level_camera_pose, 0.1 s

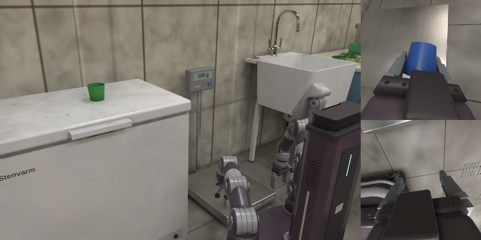R 564 976 1514, 0 100 -1, 82 1 58, 94. L 333 1099 1641, 48 67 57, 54 29 -79, 71. Camera 1284, 0 36 93, 100 0 0
R641744629500600499582501558094 L583775660548567557554529421071

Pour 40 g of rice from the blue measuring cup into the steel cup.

L584775660546568556554529421061
